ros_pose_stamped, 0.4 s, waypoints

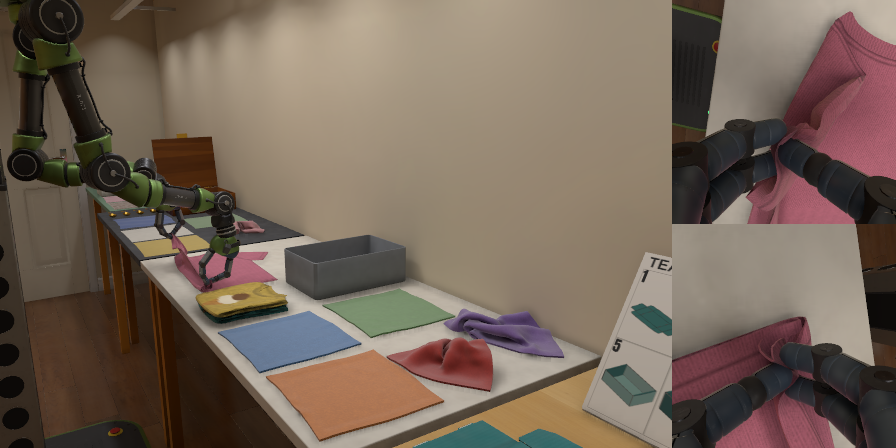R 428 -162 27, -50 0 -87, -85 19 49, 0, tips 0 -4 141, 12 6 144, -12 6 144. L 403 154 114, -1 0 -100, 99 16 -1, 0, tips 0 4 140, 12 -7 144, -12 -6 144. Base. Camera -57 -1751 538, 50 84 -21, 86 -51 -3
right_pose: {position: {x: 0.4277, y: -0.1616, z: 0.0275}, orientation: {x: 0.614, y: -0.746, z: -0.166, w: 0.198}}
right_gripper: {position: 0.0000}
right_thumb: {thumb_x: 0.0000, thumb_y: -0.0036, thumb_z: 0.1405}
right_index: {index_x: 0.0115, index_y: 0.0061, index_z: 0.1437}
right_middle: {middle_x: -0.0115, middle_y: 0.0063, middle_z: 0.1442}
left_pose: {position: {x: 0.4031, y: 0.1537, z: 0.1144}, orientation: {x: -0.650, y: -0.760, z: 0.002, w: 0.003}}
left_gripper: {position: 0.0000}
left_thumb: {thumb_x: 0.0000, thumb_y: 0.0044, thumb_z: 0.1401}
left_index: {index_x: 0.0115, index_y: -0.0069, index_z: 0.1441}
left_middle: {middle_x: -0.0115, middle_y: -0.0065, middle_z: 0.1441}
base: {forward: 0.0000, left: 0.0000, turn_left: 0.000}

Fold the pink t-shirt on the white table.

right_pose: {position: {x: 0.4287, y: -0.1618, z: 0.0269}, orientation: {x: 0.614, y: -0.746, z: -0.166, w: 0.198}}
right_thumb: {thumb_x: 0.0000, thumb_y: 0.0171, thumb_z: 0.1275}
right_index: {index_x: 0.0115, index_y: -0.0125, index_z: 0.1338}
right_middle: {middle_x: -0.0115, middle_y: -0.0124, middle_z: 0.1339}
left_pose: {position: {x: 0.4415, y: 0.1516, z: 0.0984}, orientation: {x: -0.649, y: -0.759, z: 0.022, w: 0.030}}
left_thumb: {thumb_x: 0.0000, thumb_y: -0.0151, thumb_z: 0.1280}
left_index: {index_x: 0.0115, index_y: 0.0119, index_z: 0.1348}
left_middle: {middle_x: -0.0115, middle_y: 0.0109, middle_z: 0.1345}
base: {forward: -0.0001, left: 0.0001, turn_left: 0.000}
